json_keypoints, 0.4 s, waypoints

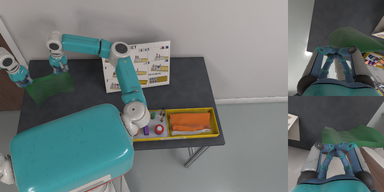R 476 -40 1113, -2 13 -99, 64 77 9, 3, tips 0 -9 119, 8 0 119, 0 7 119, -7 0 118. L 466 124 1111, 1 -14 -99, 76 -64 10, 3, tips 0 9 120, 9 0 120, 0 -7 119, -7 0 119. Base. Camera -320 -69 2167, 41 -26 -87, -41 -91 8
{"right": {"points": [477.7, -55.4, 1232.0, 468.5, -48.5, 1112.0, 482.9, -31.2, 1114.0], "thumb": [0.0, -8.7, 119.2], "index": [7.8, 0.0, 118.8], "middle": [0.0, 7.3, 118.6], "ring": [-6.9, 0.0, 118.1]}, "left": {"points": [465.4, 140.3, 1229.6, 474.9, 116.4, 1111.9, 457.8, 130.9, 1109.7], "thumb": [0.0, 9.1, 119.6], "index": [8.7, 0.0, 120.1], "middle": [0.0, -6.9, 119.0], "ring": [-6.6, 0.0, 118.9]}, "base": [0.0, 0.0, 0.000]}

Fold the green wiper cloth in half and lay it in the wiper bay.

{"right": {"points": [473.3, -69.2, 1259.3, 463.4, -62.8, 1139.4, 473.0, -45.4, 1141.2], "thumb": [0.0, 5.2, 110.1], "index": [-12.0, 0.0, 104.4], "middle": [0.0, -12.3, 104.2], "ring": [11.6, 0.0, 104.8]}, "left": {"points": [423.6, 118.6, 1257.4, 435.7, 97.7, 1139.4, 418.3, 107.4, 1137.6], "thumb": [0.0, -3.9, 110.8], "index": [-14.8, 0.0, 103.1], "middle": [0.0, 12.4, 103.9], "ring": [13.7, 0.0, 103.9]}, "base": [-0.1, 0.0, 0.001]}
